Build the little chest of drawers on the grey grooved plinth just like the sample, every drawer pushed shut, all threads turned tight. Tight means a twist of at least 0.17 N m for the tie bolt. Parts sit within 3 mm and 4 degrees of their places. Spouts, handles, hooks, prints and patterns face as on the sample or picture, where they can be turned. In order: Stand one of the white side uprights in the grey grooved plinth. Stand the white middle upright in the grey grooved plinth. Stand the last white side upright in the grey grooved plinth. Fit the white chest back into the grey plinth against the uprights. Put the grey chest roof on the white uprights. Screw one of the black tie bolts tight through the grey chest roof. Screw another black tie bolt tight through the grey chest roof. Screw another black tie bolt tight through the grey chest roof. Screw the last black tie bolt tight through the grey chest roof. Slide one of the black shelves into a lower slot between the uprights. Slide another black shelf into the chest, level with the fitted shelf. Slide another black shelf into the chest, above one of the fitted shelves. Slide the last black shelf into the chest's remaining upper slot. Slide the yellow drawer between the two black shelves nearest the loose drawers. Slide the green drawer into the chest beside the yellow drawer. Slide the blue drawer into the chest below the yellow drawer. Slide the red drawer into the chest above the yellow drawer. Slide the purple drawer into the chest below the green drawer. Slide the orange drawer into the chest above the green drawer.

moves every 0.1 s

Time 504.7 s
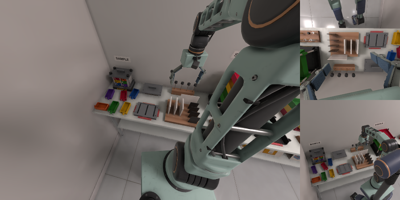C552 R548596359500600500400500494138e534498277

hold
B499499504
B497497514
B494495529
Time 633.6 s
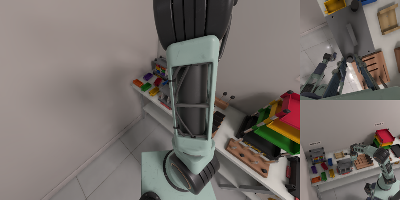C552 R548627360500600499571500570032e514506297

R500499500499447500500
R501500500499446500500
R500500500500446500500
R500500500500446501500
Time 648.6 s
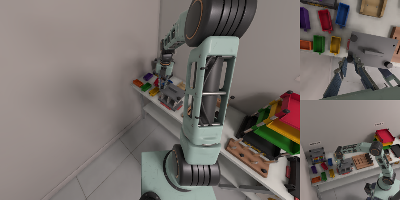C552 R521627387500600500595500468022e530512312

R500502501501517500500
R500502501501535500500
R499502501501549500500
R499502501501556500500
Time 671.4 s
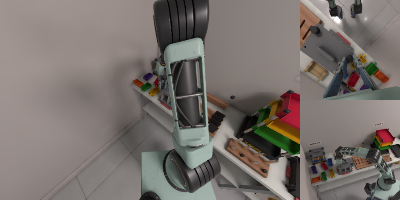C552 R521627386499600500401499489022e513514310

R499500500501558499500
R499500500501557500500
R499500500500558500500e480506500
R499500500500559500500
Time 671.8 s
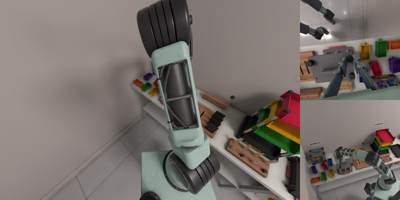C552 R521627386500600500425500566022e506516310

R499500500500560500500
R499500500500556500500
R499500500500536500500
R500500500500516500500
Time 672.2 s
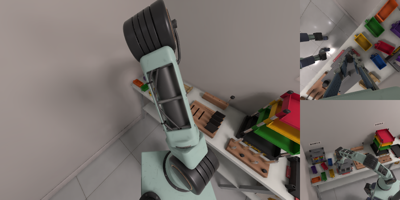C552 R521627386500600500478500598023e500518310

hold
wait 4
R502500499
hold
hold
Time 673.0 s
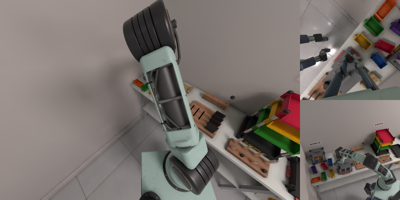C552 R521627386500600500480500598022e500518310

R502500500500501500515
hold
hold
hold
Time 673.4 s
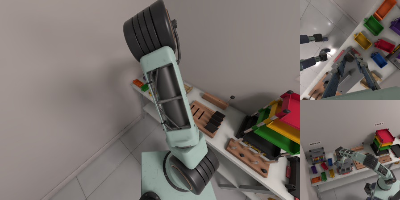C552 R522627386500600500481500598038e500518310

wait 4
R499500500
hold
R499500500
hold
hold
R500500500500500500462
hold
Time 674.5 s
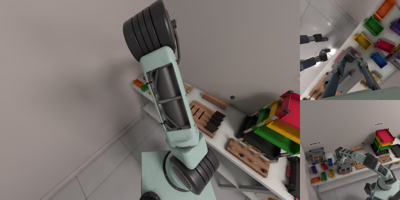C552 R521627386500600500481500598037e499519310

hold
hold
hold
hold
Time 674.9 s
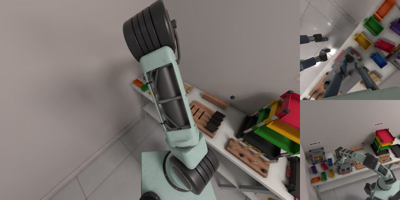C552 R521627386500600500481500598023e499519310

hold
hold
R500500500500507500500
R500500500500521500500
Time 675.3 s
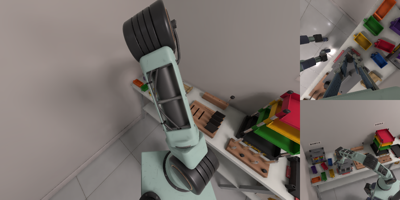C552 R521627386500600500483500599023e499519310

R500500500500535500500
R499500499500544500500e484509500
R501500499501550500500
R501500498500551500500
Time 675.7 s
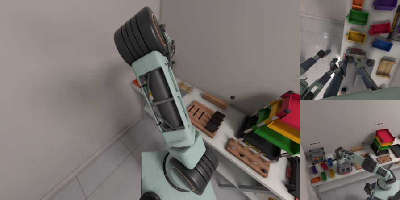C552 R521627387500600501541499591023e494522310

R502500497500551500500
R500500497500551501500e481513502
R499500498500541501500
R498500498499521500500
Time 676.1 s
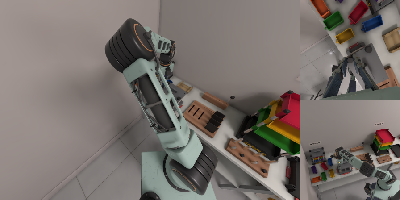C552 R522627387500600501588500547023e487526311

hold
hold
R499500497499503500516
hold
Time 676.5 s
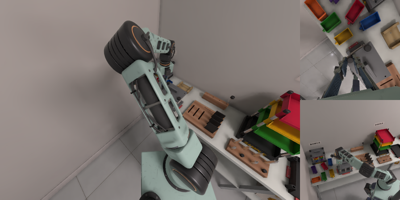C552 R522627387500600500591499542023e486527311

hold
hold
R500501501500500500500
hold
hold
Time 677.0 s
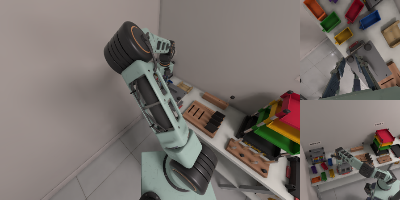C552 R521627387500600500591500541038e486527311

hold
R500491499
R501480499
R505467498500498500500
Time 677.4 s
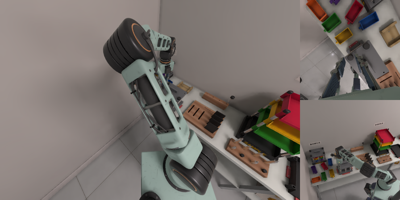C552 R522622386500600500591500541038e487525310

R512462497500494500500
R529474492500486500500
R545492488500479500500
R553502487499475500500
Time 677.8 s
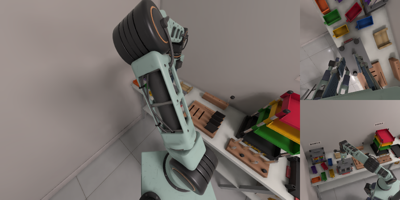C552 R536613383500600500579500562038e495518307

R552503486499475500500
R552503486500475500500
R553502486500474500500
R552502486500474499500e527496506
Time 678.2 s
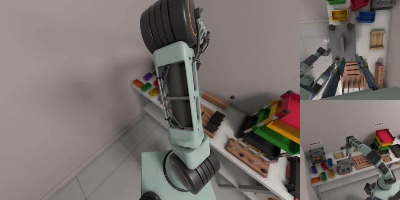C552 R558614377499600500550500587038e509514309

R553502486500475499500
R552503486500475499500
R552502486500475499500
R551502486500475499500
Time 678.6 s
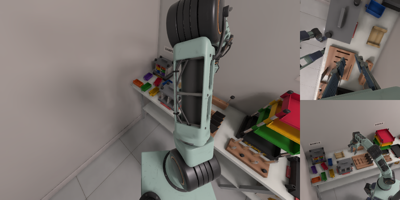C552 R581615370500600500514500599038e521513312

R551502486499474500500
R552503486499474500500
R553503486500475499500
R552502485500475499500
